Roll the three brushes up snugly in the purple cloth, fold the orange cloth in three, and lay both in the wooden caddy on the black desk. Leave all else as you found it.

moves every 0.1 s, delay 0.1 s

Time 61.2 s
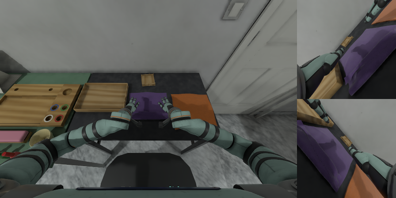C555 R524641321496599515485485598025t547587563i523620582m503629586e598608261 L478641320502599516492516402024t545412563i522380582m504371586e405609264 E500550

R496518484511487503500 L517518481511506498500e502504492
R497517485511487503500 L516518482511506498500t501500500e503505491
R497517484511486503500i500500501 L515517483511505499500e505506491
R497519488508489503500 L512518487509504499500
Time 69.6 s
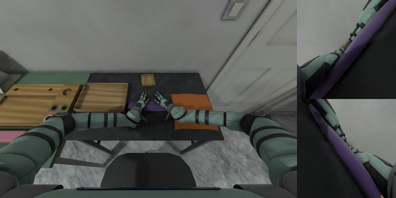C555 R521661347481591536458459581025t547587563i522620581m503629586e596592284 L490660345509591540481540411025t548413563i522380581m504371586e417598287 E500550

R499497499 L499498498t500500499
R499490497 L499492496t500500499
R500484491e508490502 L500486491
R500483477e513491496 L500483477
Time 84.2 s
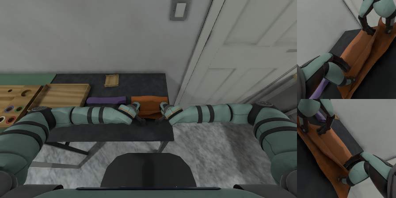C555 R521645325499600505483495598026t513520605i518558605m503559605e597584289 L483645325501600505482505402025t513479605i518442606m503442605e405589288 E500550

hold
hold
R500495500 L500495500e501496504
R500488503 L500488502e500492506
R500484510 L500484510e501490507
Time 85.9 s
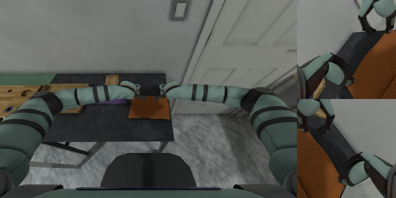C555 R521639353499600505483495598026t513520605i518559605m503559605e591575298 L483639353501600505482505402026t513480605i518441605m503441605e412579297 E500550

R497510501498500500500 L498510503498499500500
R495521503496499499500 L496521506497499501500
R497521503 L496521504
R498516501 L498516501
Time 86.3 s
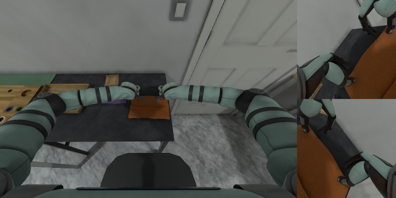C555 R519645354500600502482498598026t513520605i518559605m503559605e588577298 L482645354500600502483502401026t513480605i518441605m503441605e413581297 E500550

R500508499 L500509499500500500500
R501502498
hold
R500500499
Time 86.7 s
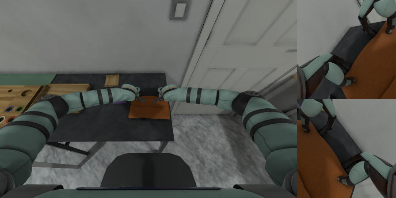C555 R519648354500600502482498598025t513521604i518559605m503559605e586579298 L482648355500600502483502401025t512479605i518441605m503441605e415583297 E500550

Rt500502500i500498500m500497500 Lt500497500i500503500m500503500
Rt500504500i500496500m500495500 Lt500494500i500505500m500506500
Ri500496500m500495500 Li500505500
Rt500504500i500496500m500494500 Lt501494500i500506500m500506500
Rt500504500i500495500m500495500 Lt501494500i500506500m500506500
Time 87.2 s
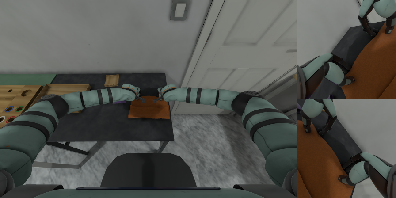C555 R519648354500600502482498598019t513523604i518556605m503554605e586580298 L482648355500600502483502401018t512476605i518445605m503446606e415583297 E500550

Rt500504500m500494500 Lt501494500i500506500m500506500
Rt500504500i500495500m500494500 Lt501494500i500506500m500506500
Rt500504500i500495500m500494500 Lt500494500i500506500m500506500
Rt500505500i500495500m500494500 Lt500493499i500507499m500506499
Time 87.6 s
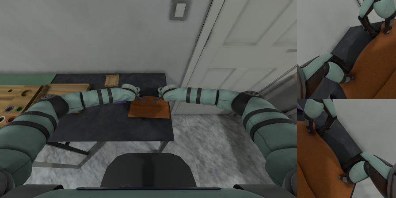C555 R519648354500600502482498598010t512527604i518551605m503548606e586580298 L482648355500600502483502401006t512471605i518452606m503453606e415583297 E500550

Rt500505500i500495500m500494499 Lt500495499i500507498m500506499
Rt500505500i500494500m500494499 Lt500498499i500508498m500507499
Rt500506499i500494499m500494499 Lt501492498i499505499m500502499
R501500500t500501499i500493498 L499501499t501487496i498507497m500503497
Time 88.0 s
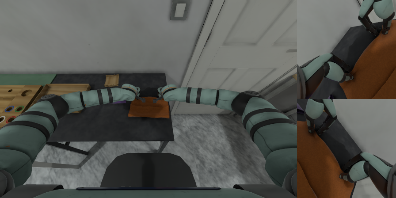C555 R519648354500600502482498598002t512529605i518546606m503543606e586579298 L482648355500600502483502401002t512471606i519455606m503457606e415583297 E500550

R501494498t501506498i499496499m501497498 L499495497t501485496i498508497m501503497
R501487496501500500500t501511497i499494498m501496497e505493501 L499488496501500500500
R500478493503500501500t501513496i499494497m501496497e508490501 L500478493503500499500e491491501
R500473489503500501500e510489500 L500472488503500499500e489489501
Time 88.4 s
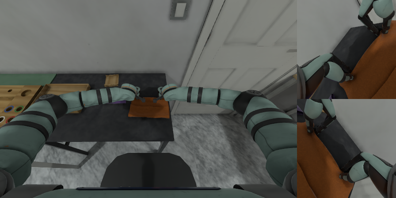C556 R519646353500600502482498598000t513529605i518543606m503541606e588578298 L482646354500600502483502401001t512471606i517457606m504457606e413582296 E500550

R500474482 L500474482502500500500e489491499
R501479478 L500479478
R501487481 L500487481
R500493488i498493498 L500493488
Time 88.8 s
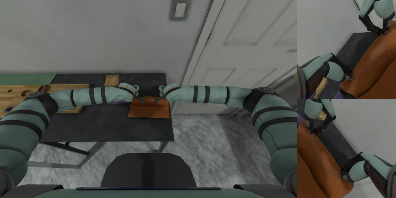C555 R519636346499600505482495598000t513530605i519544605m504542606e593574297 L482635347501600506483506402001t512471606i517457606m504457606e408578296 E500550

R500496494 L500496494
hold
Rt501511497
hold
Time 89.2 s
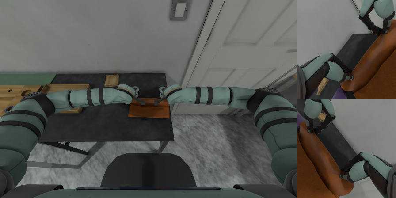C555 R519634343499600505482495598000t513530605i517544606m504542606e594574296 L482634344501600505483506402001t512470606i517457606m504457606e407578296 E500550

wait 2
R500499493501501500500 L500500494
R500500486 L500501488500501500500
R501502479500502500500 L501501481500502500500
R502504474500503500500 L501503476500503500500
